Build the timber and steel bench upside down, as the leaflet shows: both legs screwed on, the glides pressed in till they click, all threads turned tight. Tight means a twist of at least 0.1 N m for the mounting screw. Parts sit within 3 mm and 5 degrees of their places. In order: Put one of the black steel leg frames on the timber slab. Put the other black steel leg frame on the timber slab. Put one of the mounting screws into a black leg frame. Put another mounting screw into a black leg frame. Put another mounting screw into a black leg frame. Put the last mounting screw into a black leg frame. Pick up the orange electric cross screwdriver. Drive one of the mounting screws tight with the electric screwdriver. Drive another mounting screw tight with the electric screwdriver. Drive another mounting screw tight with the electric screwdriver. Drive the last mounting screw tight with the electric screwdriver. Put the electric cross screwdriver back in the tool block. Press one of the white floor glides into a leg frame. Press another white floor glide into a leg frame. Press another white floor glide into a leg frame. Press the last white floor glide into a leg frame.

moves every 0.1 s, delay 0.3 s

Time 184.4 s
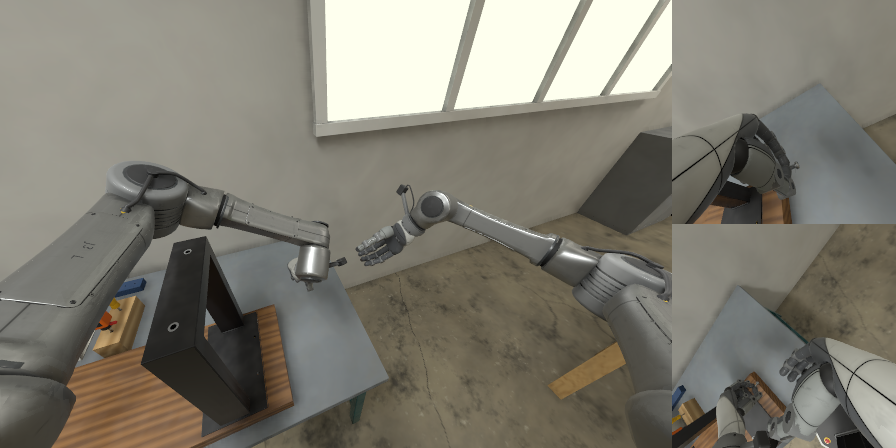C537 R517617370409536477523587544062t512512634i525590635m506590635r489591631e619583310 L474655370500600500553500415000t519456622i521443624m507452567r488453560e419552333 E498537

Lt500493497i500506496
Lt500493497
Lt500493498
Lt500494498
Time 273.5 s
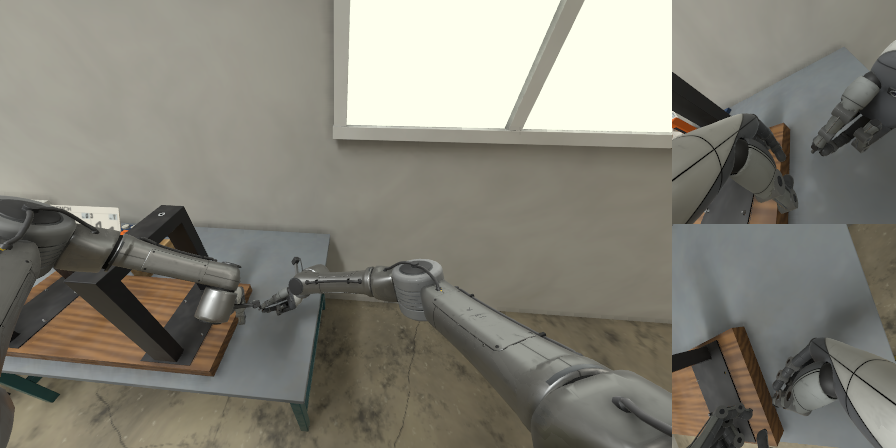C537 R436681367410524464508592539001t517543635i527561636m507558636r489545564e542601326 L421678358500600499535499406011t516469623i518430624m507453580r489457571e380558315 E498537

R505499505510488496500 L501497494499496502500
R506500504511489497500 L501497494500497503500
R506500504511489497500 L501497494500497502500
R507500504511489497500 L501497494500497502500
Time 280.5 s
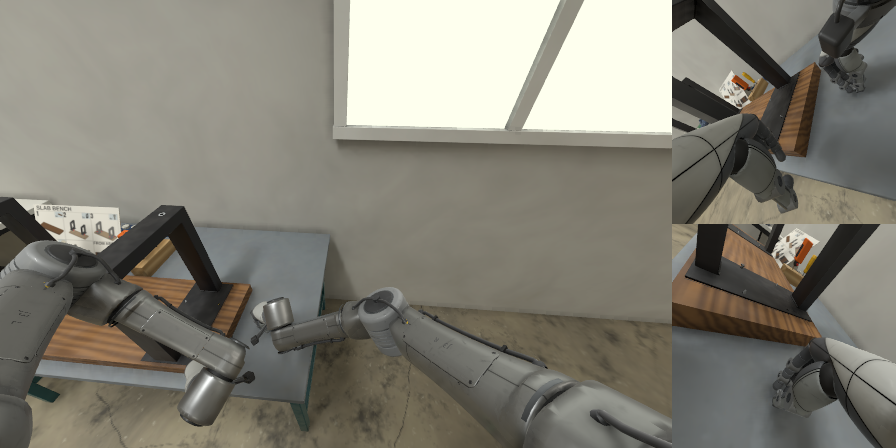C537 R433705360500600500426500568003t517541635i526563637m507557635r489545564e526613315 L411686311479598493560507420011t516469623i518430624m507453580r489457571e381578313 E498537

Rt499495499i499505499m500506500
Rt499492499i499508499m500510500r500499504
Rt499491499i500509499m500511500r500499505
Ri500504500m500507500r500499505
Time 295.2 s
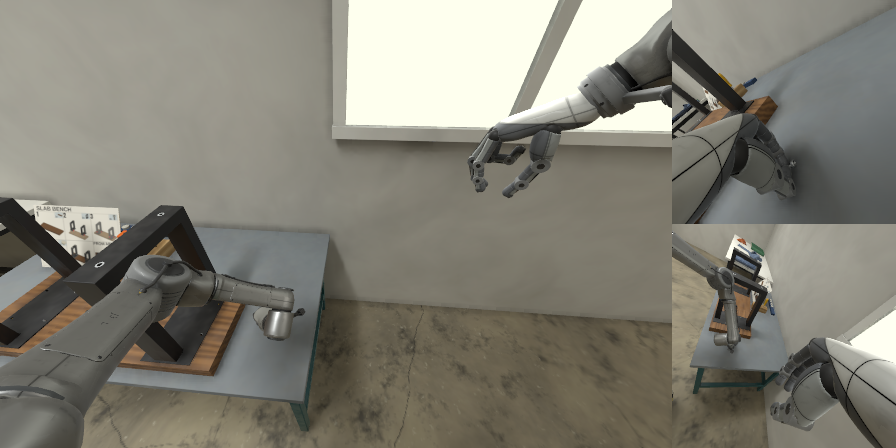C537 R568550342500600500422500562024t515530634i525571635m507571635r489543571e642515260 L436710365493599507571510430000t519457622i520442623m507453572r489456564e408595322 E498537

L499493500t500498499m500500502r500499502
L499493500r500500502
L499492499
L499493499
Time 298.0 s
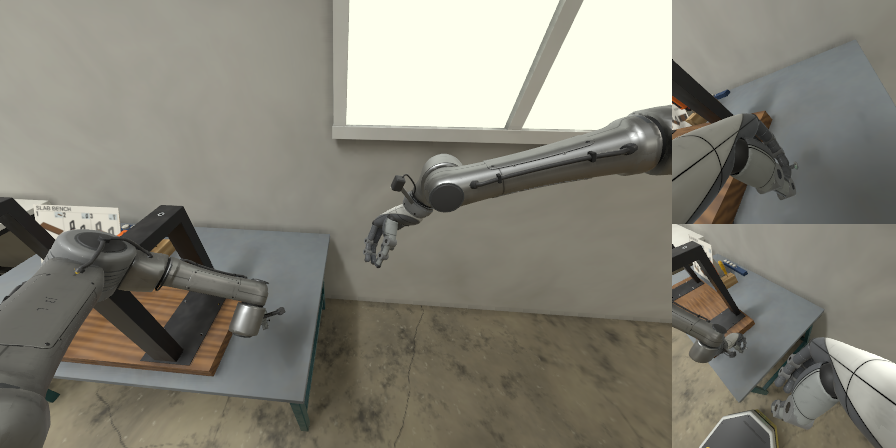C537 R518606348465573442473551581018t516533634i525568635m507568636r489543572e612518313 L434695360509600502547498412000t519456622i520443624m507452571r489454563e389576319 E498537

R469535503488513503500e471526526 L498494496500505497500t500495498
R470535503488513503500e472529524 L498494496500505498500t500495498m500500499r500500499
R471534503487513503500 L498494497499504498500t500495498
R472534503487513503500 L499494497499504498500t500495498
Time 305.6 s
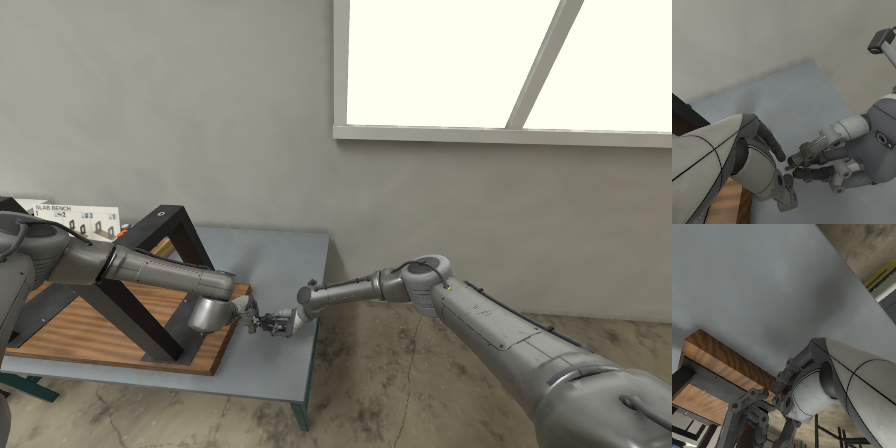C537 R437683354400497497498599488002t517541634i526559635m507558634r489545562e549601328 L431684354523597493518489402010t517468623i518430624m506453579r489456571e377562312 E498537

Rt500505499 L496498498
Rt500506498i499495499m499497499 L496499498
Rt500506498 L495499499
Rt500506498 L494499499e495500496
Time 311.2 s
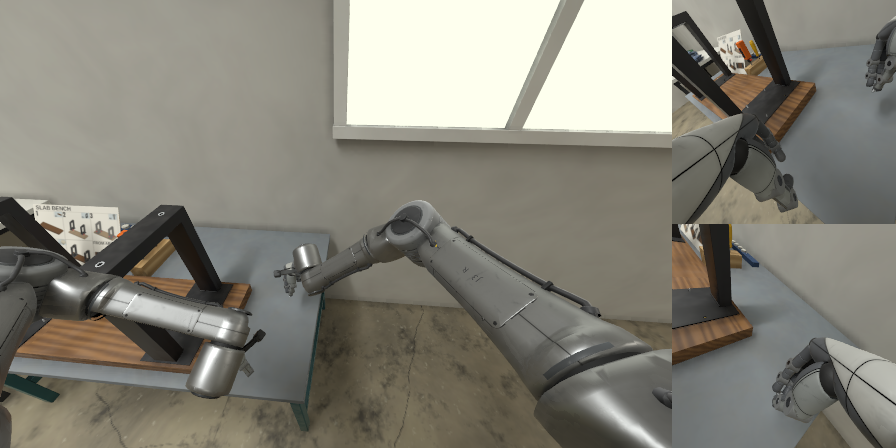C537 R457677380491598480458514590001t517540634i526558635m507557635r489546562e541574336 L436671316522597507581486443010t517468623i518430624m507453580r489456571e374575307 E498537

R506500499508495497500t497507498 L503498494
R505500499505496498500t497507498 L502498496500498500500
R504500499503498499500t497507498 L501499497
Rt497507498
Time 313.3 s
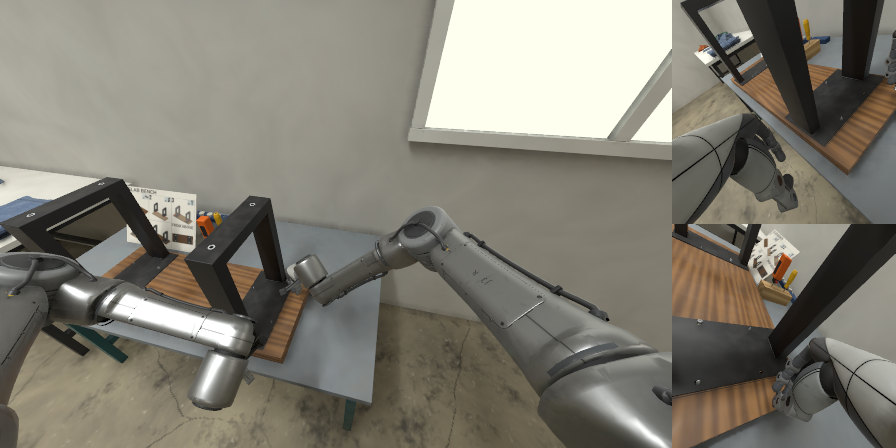C537 R463677381500600500447500585001t517540634i526558636m507557635r489546562e548577337 L438670312522597508584485448010t517468623i518430624m507453580r489456571e377578308 E498537

Rt497507498
Rt497507498
Rt497507497
Rt497507497
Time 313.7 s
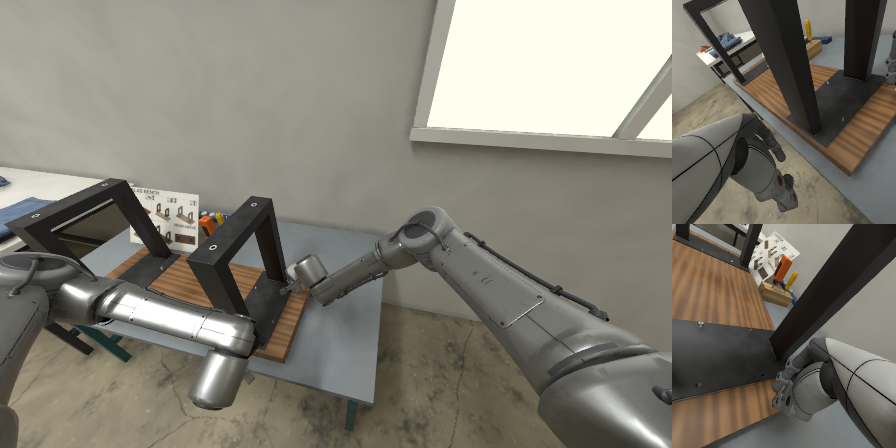C537 R461677381500600499447500585001t517540634i526558636m507557635r489546562e545577336 L436670312521597508584486448010t517468623i518430624m507453580r489456571e374578307 E498537

Rt497506498
Rt497506498
Rt497506498
R499500500t497507498 L499504501500500499500
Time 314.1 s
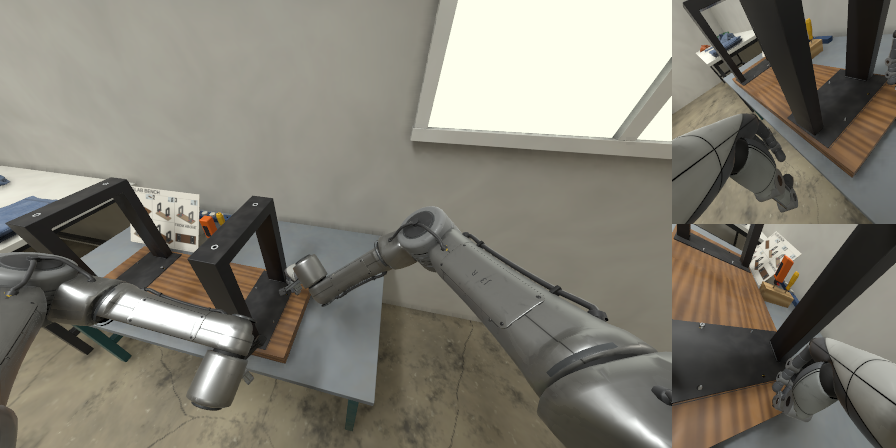C537 R462677381500600500447500585001t517541634i526559636m507557635r489546562e546577336 L437670312521597508584486448010t517468623i518430624m507453580r489456571e375578308 E498537

R498501501501499502500t497507498 L497509504500500498500
R497503502t497507498 L495515506500499498500
R496505504502498502500t497507498 L494520508500499497500
R495507505502498503500t497507498 L493524510501499497500
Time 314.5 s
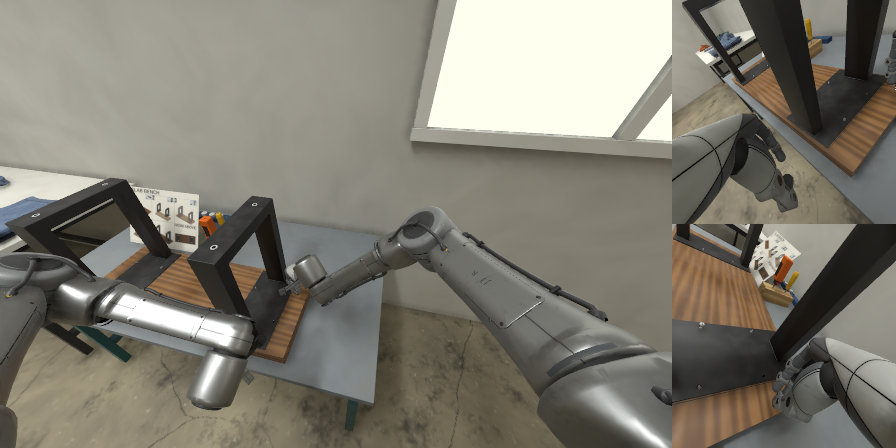C537 R461678381500600500447500585001t517540634i526558636m507557635r489546562e546578336 L436671313522597508584485448010t517468623i518430624m507453580r489456571e374578307 E498537

R495508505502499503500t497507498 L492526512501499498500
R494507507t497507498 L491528512500499499500
R494507507501499502500t497507498 L491528512500500499500
R491507508502499502500t497507498 L492528512500500498500
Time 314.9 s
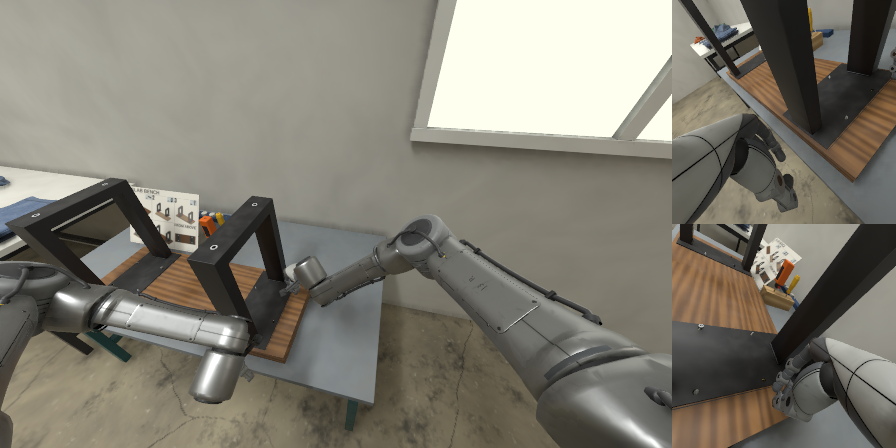C537 R459681383496600502445496583001t517540634i526558636m507557635r489546562e545583335 L433681317526596508584482449010t517468623i518430624m507453580r489456571e372581304 E498537

R489508508502499503500t497507498 L492527512
R488507507502499503500t497507498 L492524510501499498500
R488505506502499503500t497507498 L493520509
R490503503502498502500t497507498 L495514507500499499500
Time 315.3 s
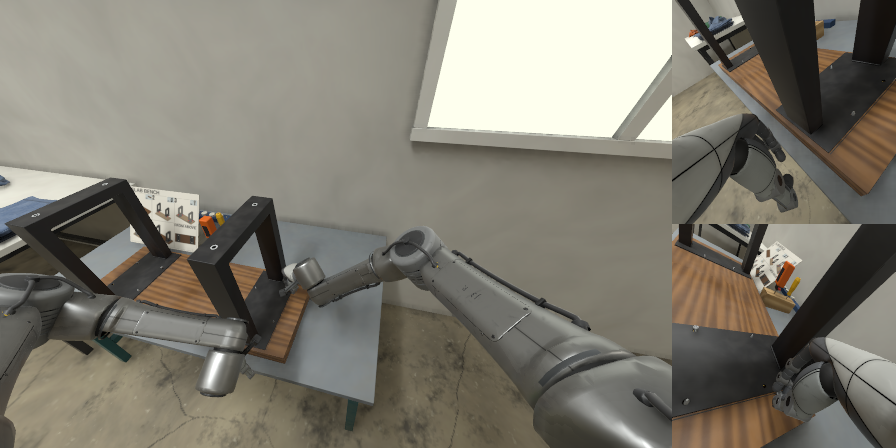C537 R455684387494600504444493582001t517540634i526558636m507557635r489546562e540589332 L430693323528596508584480449010t517468623i518430624m507453580r489456571e372586302 E498537

R493502503502499502500t497507498 L497509504500499499500
R496501501t498507497 L499504502
Rt498507497 L501501500
Rt498507498
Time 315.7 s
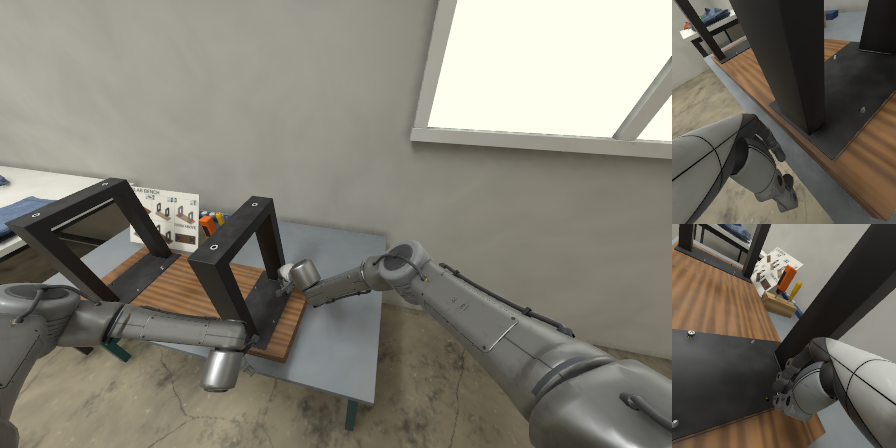C537 R450687390490599505442490581001t517540634i526558636m507557635r489546562e536594329 L427702327530595508584478451010t517468623i518430624m507453580r489456571e373589301 E498537

Rt497506498
Rt497506498
R501500499t498507498
R501503499t498507498
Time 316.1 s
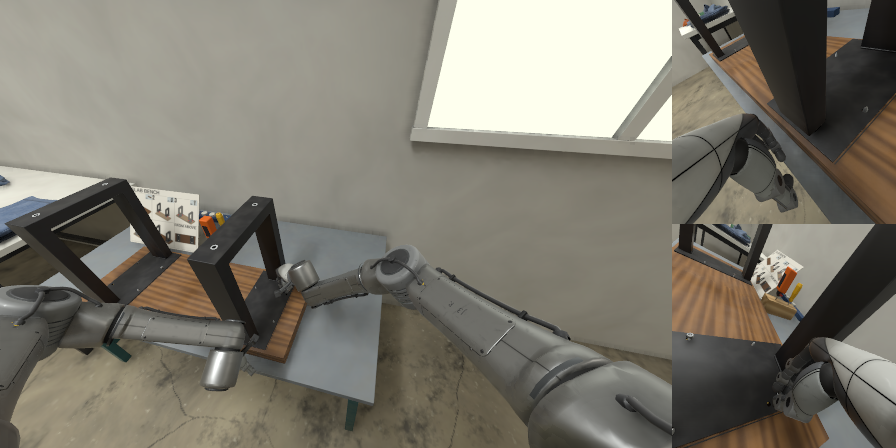C537 R449687390489599506443489581001t517540634i526558636m507557635r489546562e535595328 L427703327530595509584478451010t517468623i518430624m507453580r489456571e373590301 E498537

R501505498t498507498
R501506498t498507498
R502506499t498507498
R502505499t498506498
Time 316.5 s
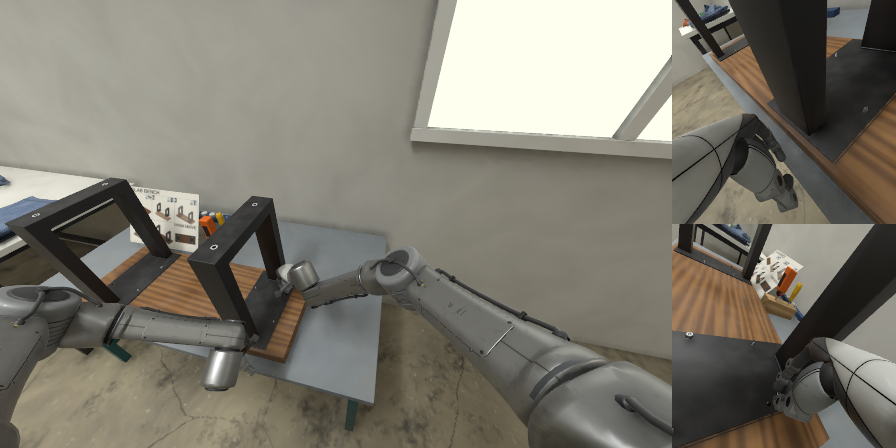C537 R449688390489599506443489581001t517540634i526558636m507557635r489546562e535597327 L427703327530595509584478451010t517468623i518430624m507453580r489456571e373590301 E498537

Rt498506498
R501500498t498507498
R501500498t498507498
Rt498507498
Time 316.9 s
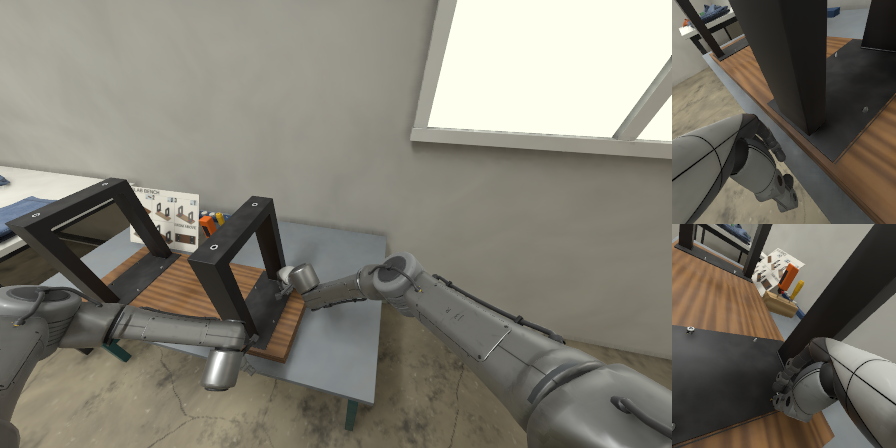C537 R449691390489599506443489581001t517540634i526558636m507557635r489546562e534599326 L427703327530595509584478451010t517468623i518430624m507453580r489456571e373590301 E498537

Rt498507498
Rt498507498
Rt498507498
Rt498507498
Rt498507498
R501499498t498507498
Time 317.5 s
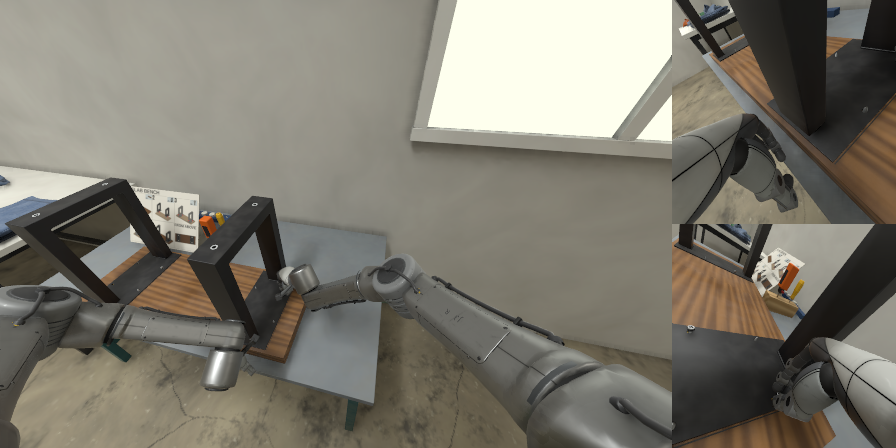C537 R449692390489599506443489581001t517540634i526558636m507557635r489546562e534599326 L427703327530595509584478451010t517468623i518430624m507453580r489456571e373590301 E498537

Rt498507498
Rt498507498
Rt498507498
Rt498507498
R502499498t498507498
Rt498507497m499497498
R502500499t498507497
Rt498506498
R502500499t498506498
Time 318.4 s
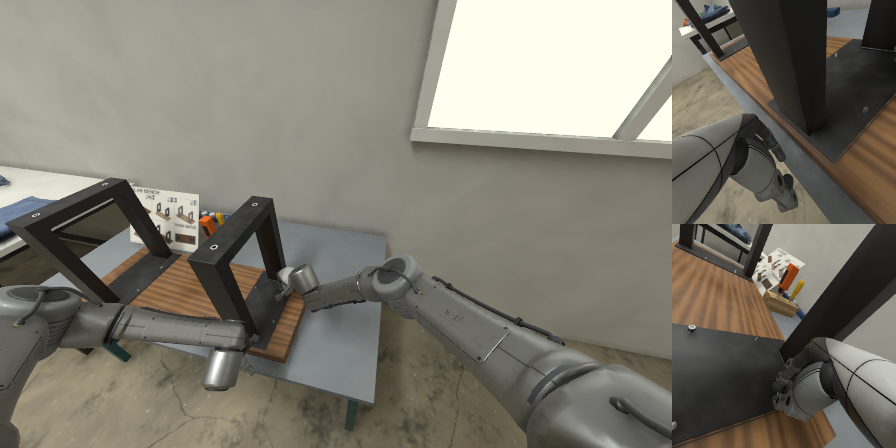C537 R449692390489599506442489581001t517541634i526558636m507557635r489546562e534599326 L427703327530595509584478451010t517468623i518430624m507453580r489456571e373590301 E498537

R501500498t498506498m500498499
R501500498t498506498
R501500499t498506498
R502500499t498506498
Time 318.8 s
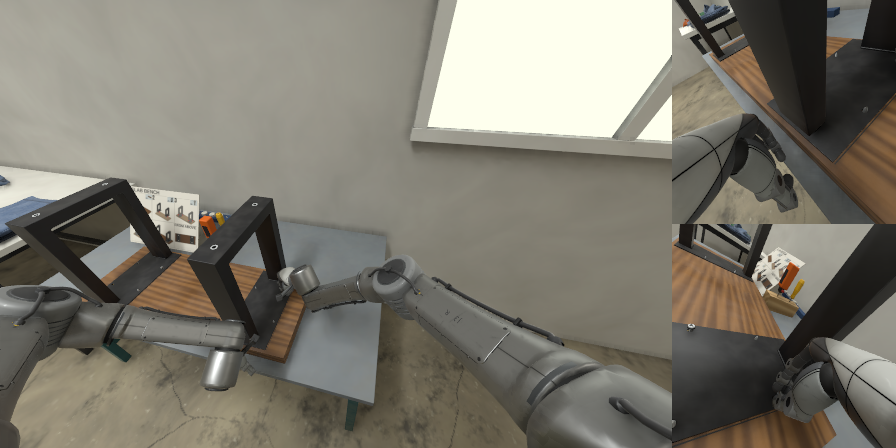C537 R449692390489599506443489581001t517541634i526558636m506556635r489546562e534600325 L427703327530595509584478451010t517468623i518430624m507453580r489456571e373590301 E498537

Rt498506498
Rt497506498
Rt497506498
Rt497506498
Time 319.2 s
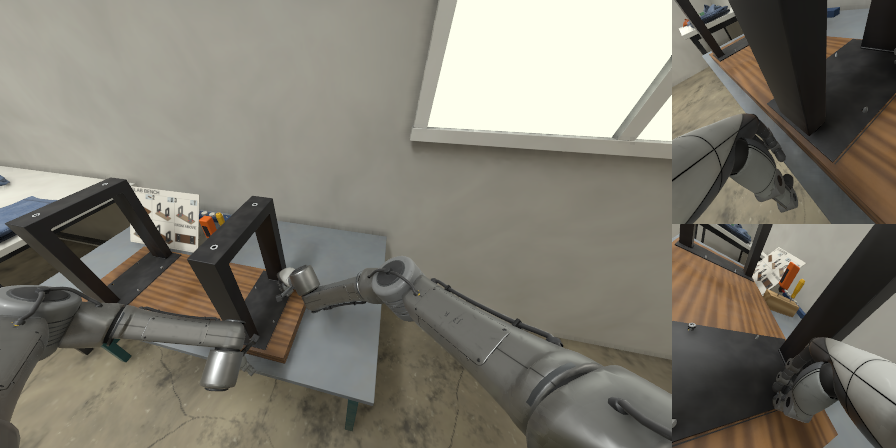C537 R449693390489599506443489581001t517541634i526558636m507556635r489546562e534600325 L427703327530595509584478451010t517468623i518430624m507453580r489456571e373590301 E498537

Rt497506498
R501499499t497506498
R501499500t497506498
Rt497506498
R501499499t497506498
R501500498t497506498
Rt497506498m500499500
Rt497506498
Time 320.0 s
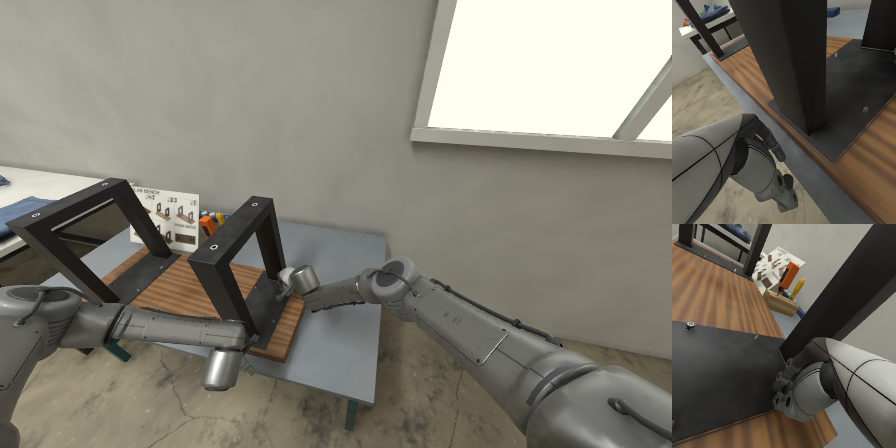C537 R449693391489599506443489581001t517541634i526558636m507556635r489546562e533601325 L427703327530595509584478451010t517468623i518430624m507453580r489456571e373590301 E498537

R501499499t497506498
Rt497506498m500498499
Rt497506498
Rt497506498
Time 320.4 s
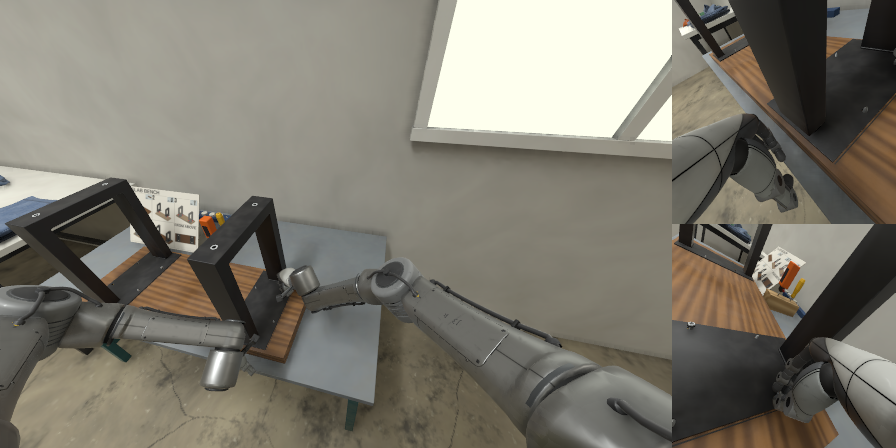C537 R449693390489599506443489581001t517541634i526558636m507557635r489546562e533601325 L427703327530595509584478451010t517468623i518430624m507453580r489456571e373590301 E498537

Rt497506498
R502499499t497506498
Rt497506498
R502500498t497506498
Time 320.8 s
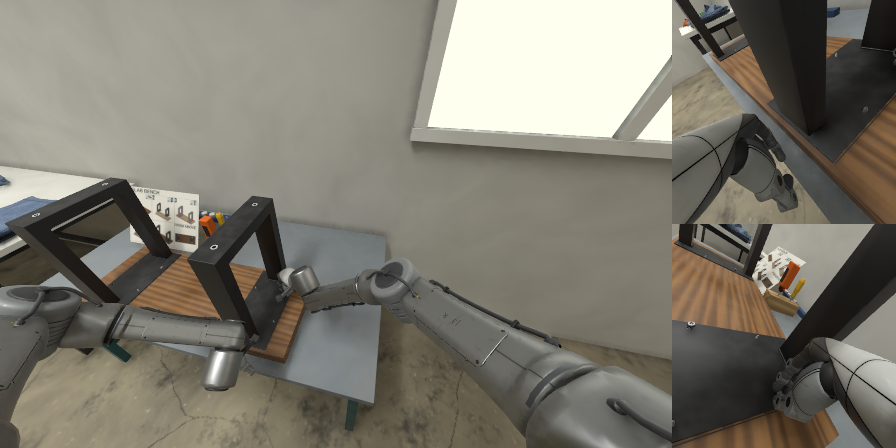C537 R449694391489599506443489581001t517541634i526558636m507557635r489546562e533601325 L427703327530595509584478451010t517468623i518430624m507453580r489456571e373590301 E498537

Rt497506498
R501500499t497506498
Rt497506498i499495498
Rt497506498
Rt497506498
Rt497506498
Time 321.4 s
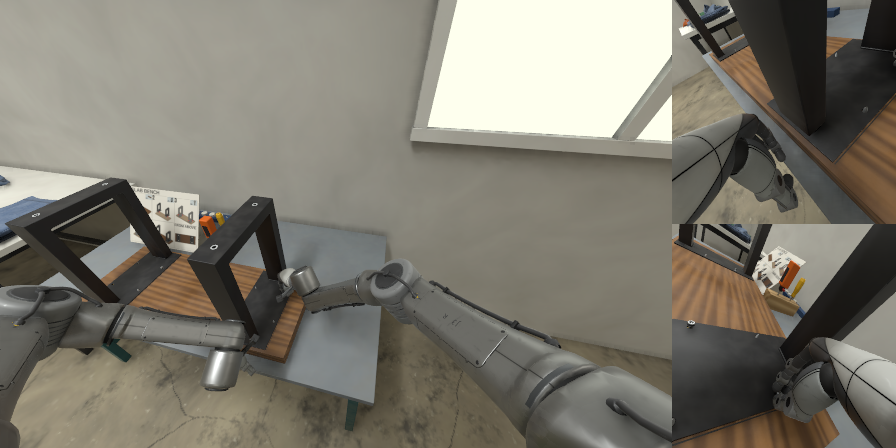C537 R449694391489599506443489581001t517541634i526559636m507557635r489546562e532602324 L427703327530595509584478451010t517468623i518430624m507453580r489456571e373590301 E498537

Rt498503499i499497499m500499499
Rt500501500i500499500m500499500
Rt500499500i500501500m500501500
hold
Rt500499500i500501500m500502500
Rt500499500i500501500m500502500
Rt499496500i500505500m500505500
Rt499492500i499511499m500512500r500498504
Ri499509499m500510500r500499506
Rt499496500i499505500m500506500r500499506
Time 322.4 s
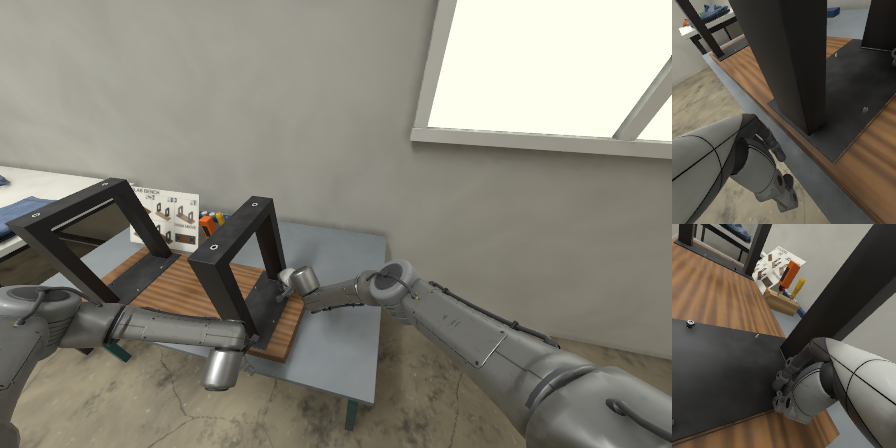C537 R449694391489599506443489581007t516538634i526561636m507560635r489546562e532602324 L427703327530595509584478451010t517468623i518430624m507453580r489456571e373590301 E498537

Rr500499505
hold
Rr500499502
hold
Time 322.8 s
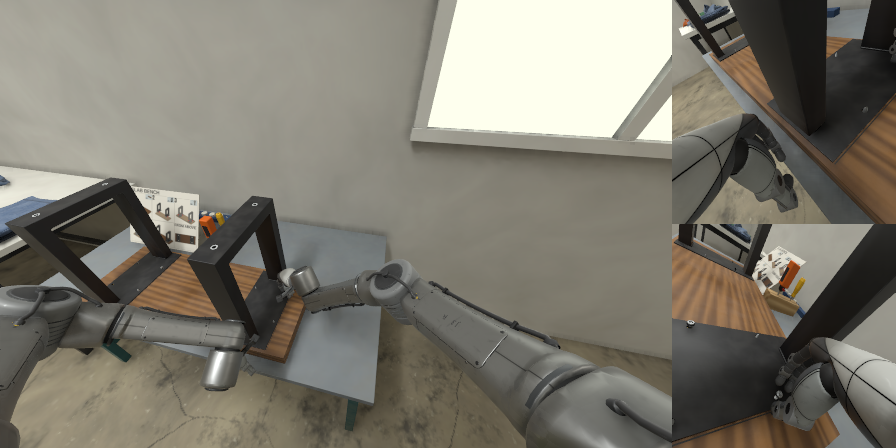C537 R449694391489599506443489581022t515531634i525570635m507570635r489544569e532602324 L427703327530595509584478451010t517468623i518430624m507453580r489456571e373590301 E498537

Rr500500501
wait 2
R502493498
R503486498e503486509 L500498499
R507480497 L497495499
R513479494499501500500 L492489500500501500500
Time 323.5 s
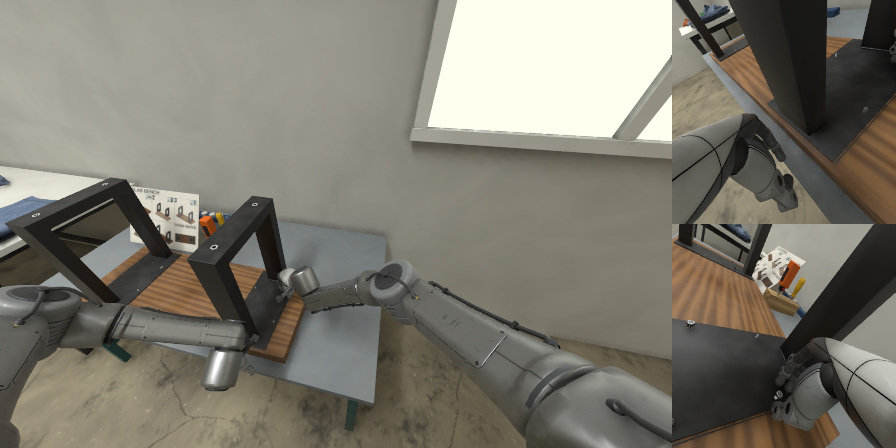C537 R449693390489599506442489581022t515531634i525570636m507570635r489544571e533601325 L427703327530595509584478451010t517468623i518430624m507453580r489456571e373590301 E498537

R526486490 L482480500499501501500e488476498
R537495486499502499500 L473471501499501502500
R547501483499502499500 L467464502498501502500
R551503481498502499500e548497503 L463461501498501502500
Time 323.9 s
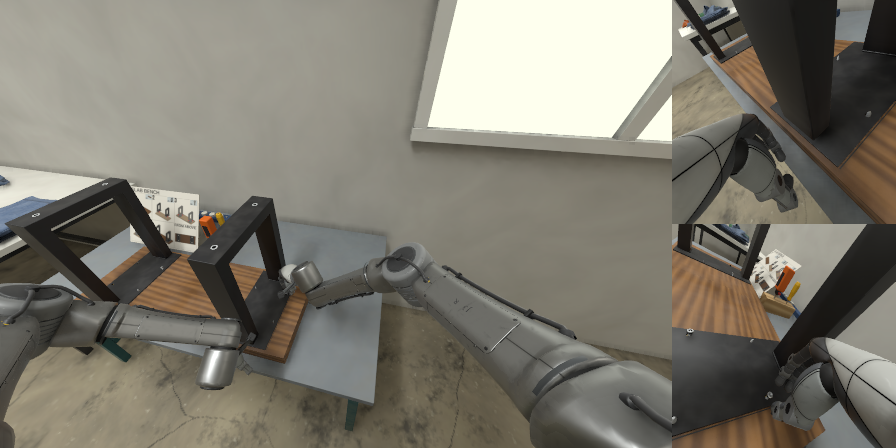C537 R455686388490599506443489582022t515531634i525570636m507570635r489544571e543593331 L423698327530595508584478450010t517468623i518430624m507453580r489456571e370584300 E498537

R552504479498502499500e547496500 L461461501498501502500
R552503478498503498500e546497497 L460462502498501502500
R552503477498503498500e545497495 L459463502498501502500
R551503475498502499500e545498492 L458464503498500503500
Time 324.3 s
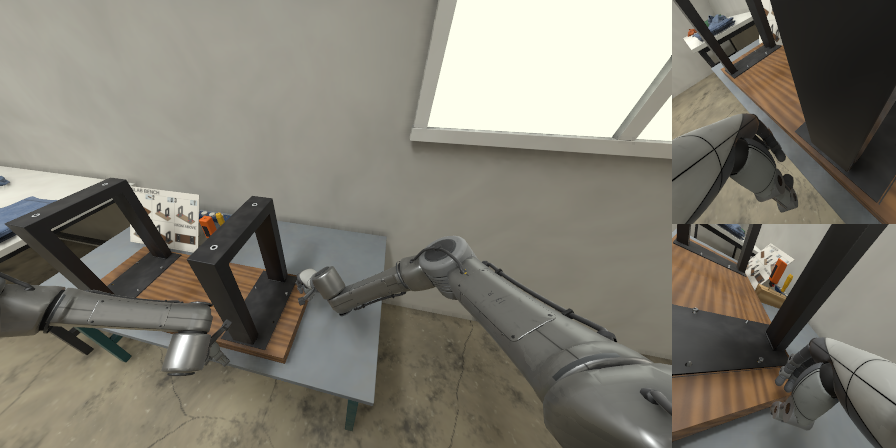C537 R475687381491599506446491584022t515531634i525570636m507570635r489544571e564592332 L407683328527596505584479449010t517468623i518430624m507453580r489456571e359566292 E498537

R550503474499502499500e543497490 L457465503497499503500
R549503473498503498500 L456466503497498503500
R548502471 L455468502498498503500
R547502469498502499500 L454471502498498503500
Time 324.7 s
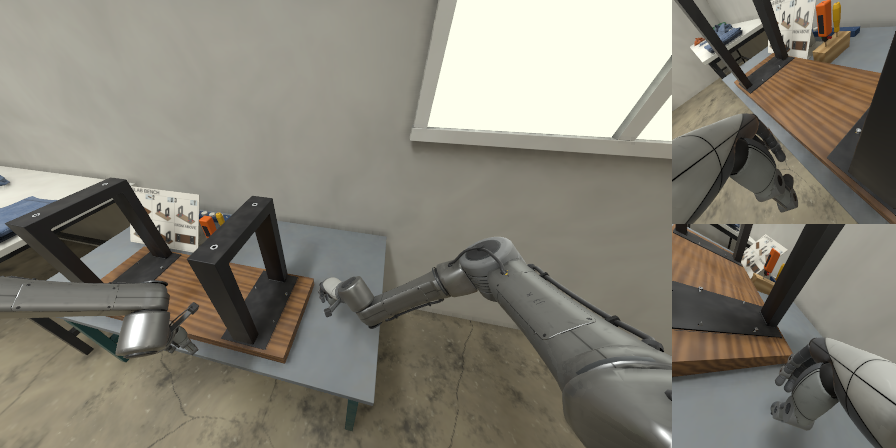C537 R496688371493600505449492586022t515531634i525570636m507570635r489544571e584590328 L388667330523597502584481450010t517468623i518430624m507453580r489456571e352549280 E498537

R547501468499503499500e538496482 L453473502498497503500
R545501467499503498500 L452475502498496503500
R538501468 L456479501498496503500
R532501472498501499500 L463484500498496503500
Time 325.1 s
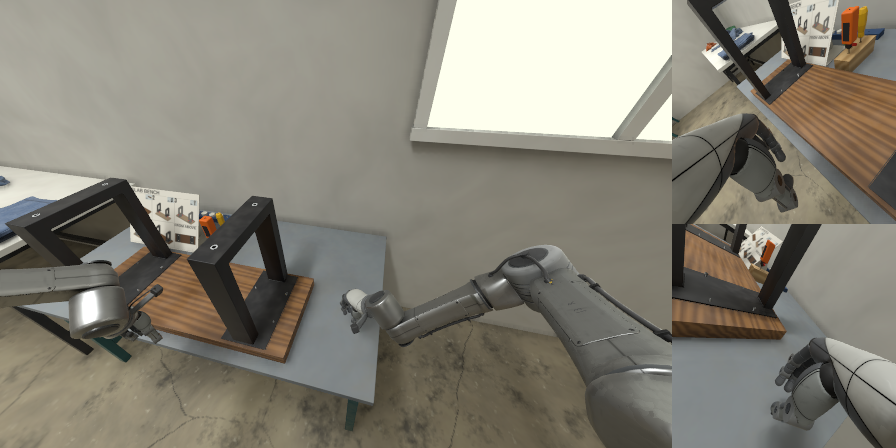C537 R516688359495600504453494588022t515531634i525570636m507570635r489544571e602589321 L368655331519598500587483454010t517468623i518430624m507453580r489456571e348539267 E498537

R524501479 L473489500499497502500
R516501486 L482492500499498502500
R508500492 L491496500
L498498500
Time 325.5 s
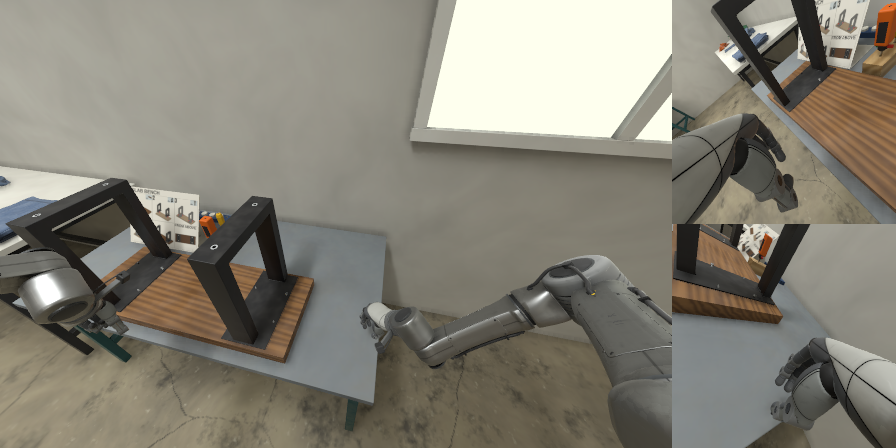C537 R529688347496600502455496589022t515531634i525570636m507570635r489544571e614588313 L351648332516599498590485459010t517468623i518430624m507453580r489456571e347536260 E498537

hold
hold
hold
hold
R501500500
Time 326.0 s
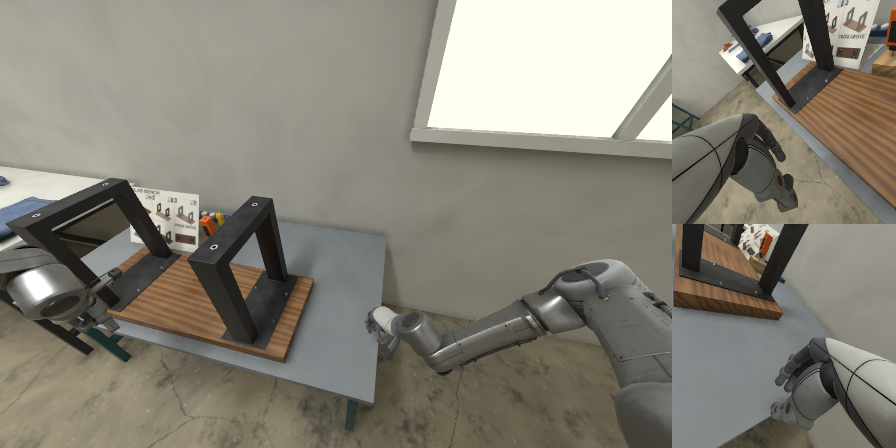C537 R531688345497600502455497589022t515531634i525570636m507570635r489544571e616588312 L349648332515599497590485460010t517468623i518430624m507453580r489456571e347536259 E498537

hold
R501500500
hold
hold
hold
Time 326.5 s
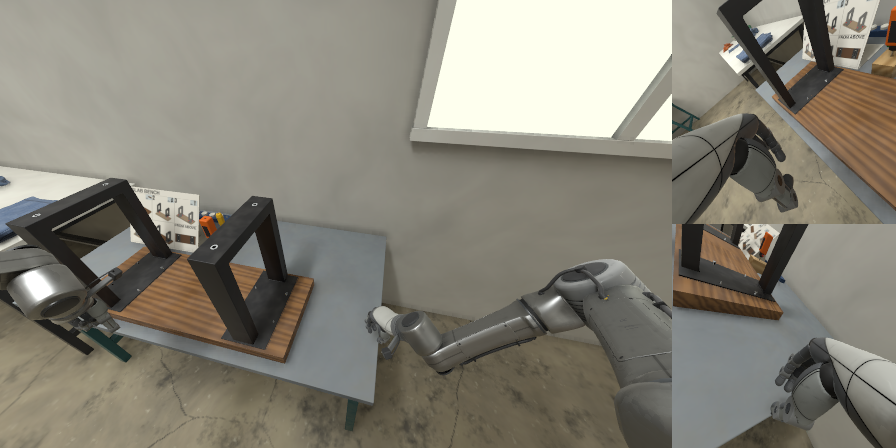C537 R531689346497600502455497589022t515531634i525570636m507570635r489544571e616588312 L349648332515599497590485460010t517468623i518430624m507453580r489456571e347536259 E498537

B499503497
B498508492
B497514487
B497520482
B496526476
B494531470
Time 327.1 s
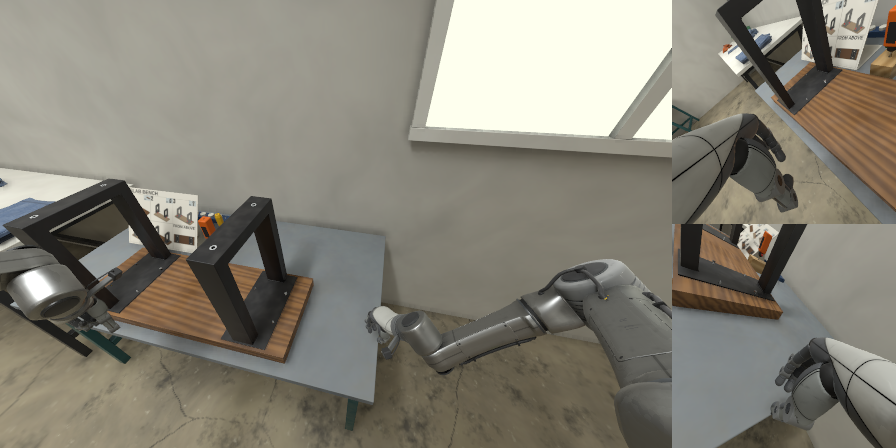C537 R530689346496600502455497589022t515531634i525570636m507570635r489544571e615588311 L348647332515599497590486460010t517468623i518430624m507453580r489456571e345536260 E498537

B493536465
B493541460
B492546456
B492550452
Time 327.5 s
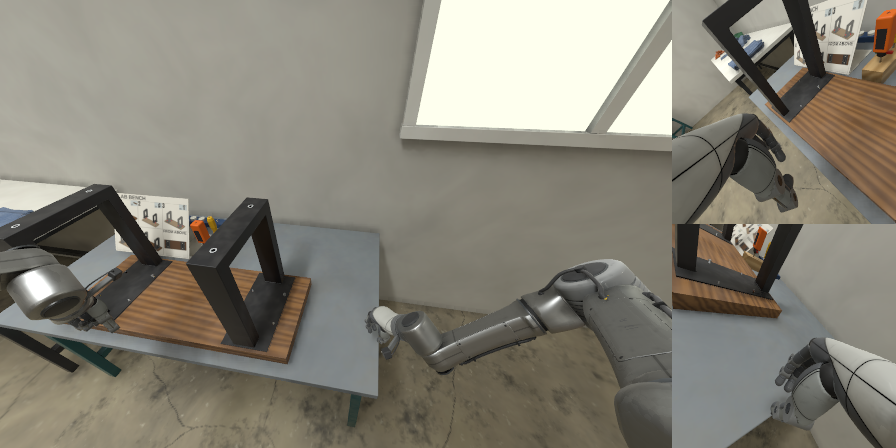C537 R531689346496600502455497589022t515531634i525570636m507570635r489544571e615588309 L349647332515599497590486460010t517468623i518430624m507453580r489456571e345536261 E498537

B491554448
B491559444
B490562441
B490565438
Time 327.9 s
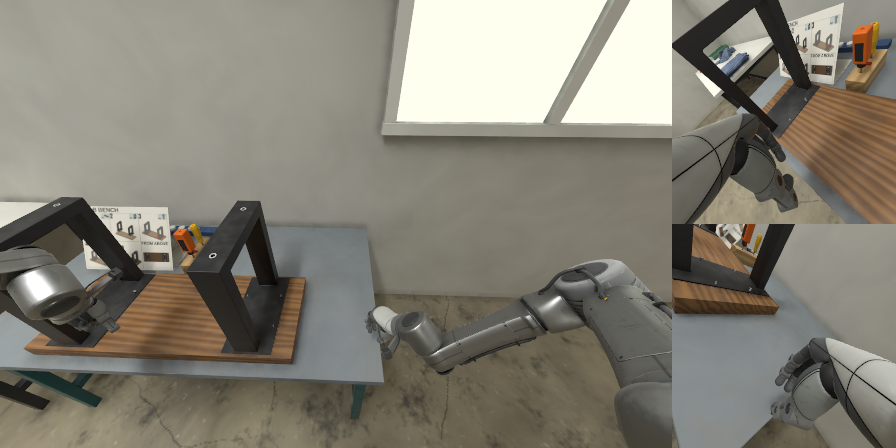C537 R531688346496600502455497589022t515531634i525570636m507570635r489544571e614588309 L348647332515599497590486460010t517468623i518430624m507453580r489456571e344536262 E498537

B490567435
B490569433
B490571432
L501499499 B489573431
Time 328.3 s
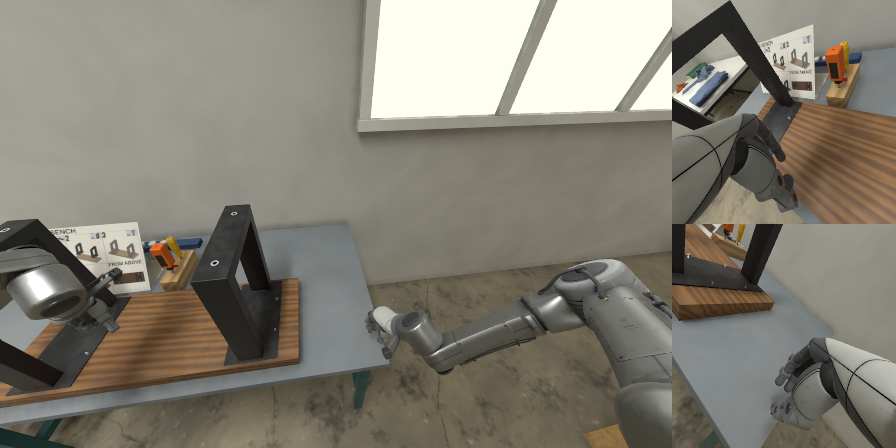C537 R531688346496600502455497589022t515531634i525570636m507570635r489544571e614588308 L349647332515599497590486460010t517468623i518430624m507453580r489456571e344536263 E498537

B489573430
B490573430
B490573431
B489572431
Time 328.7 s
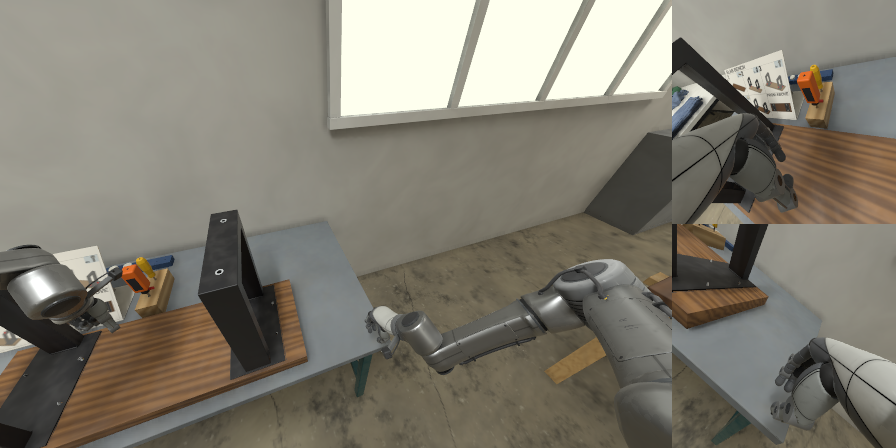C537 R531689346496600502455497589022t515531634i525570636m507570635r489544571e614588308 L349647332515599497590485460010t517468623i518430624m507453580r489456571e344536263 E498537

B489570432
B490568435
B490566437
B490564438
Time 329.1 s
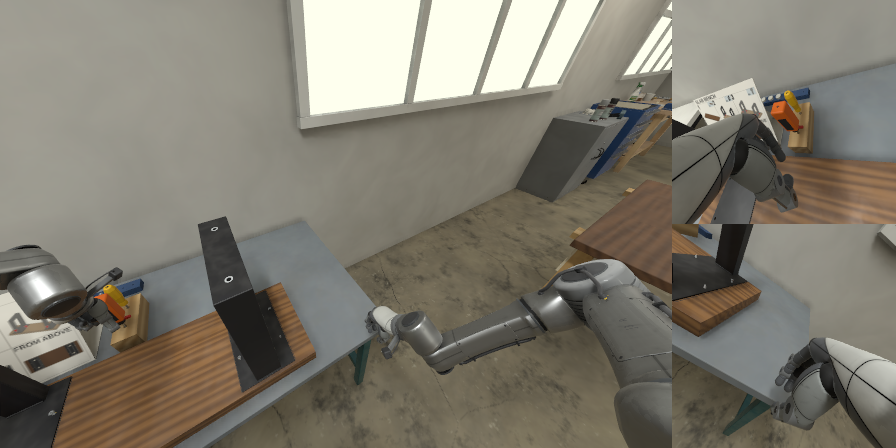C537 R531689346497600502455497589022t515531634i525570636m507570635r489544571e615588308 L349648332515599497590485460010t517468623i518430624m507453580r489456571e345536263 E498537

B491561441
B491558445
B491553449
B492549453
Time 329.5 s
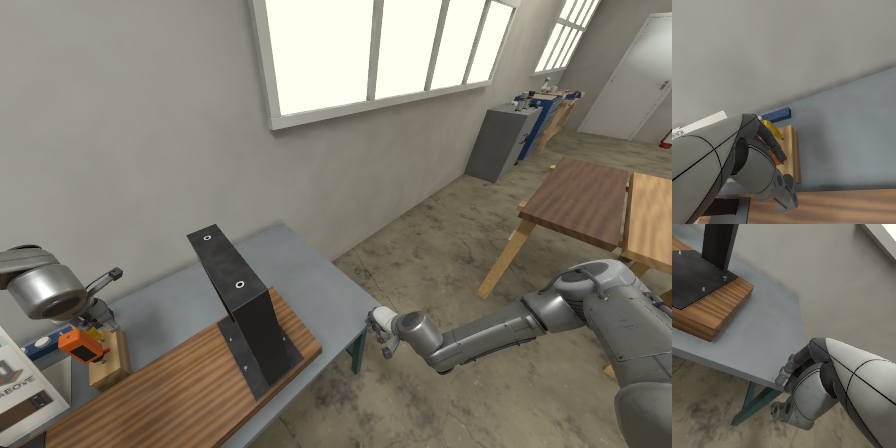C537 R531689346497600502455497589022t515531634i525570636m507570635r489544571e615588309 L349648332515599497590485460010t517468623i518430624m507453580r489456571e345536262 E498537

R502500499500501500500 B493545457
B493539462
R501499499500500500500 B494534467
R501499499 B495529472
